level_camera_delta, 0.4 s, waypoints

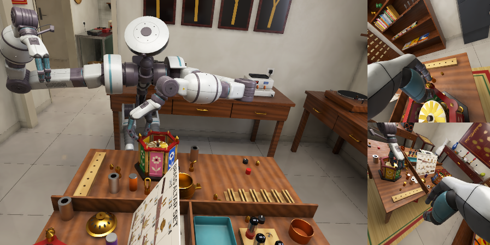R -583 321 998, 0 100 0, 58 0 -81, 24, tips 21 35 153, 30 80 155, 6 81 154. L -157 535 935, 0 100 -1, 86 1 51, 27, tips 22 -35 153, 30 -82 154, 6 -83 154. Base. Camera 1475, 4 44 90, 100 -8 0

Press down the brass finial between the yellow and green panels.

R500500500t501499500i500500500m500500500 L500480498500500500499t500500500i500501500m500502500 B500500500
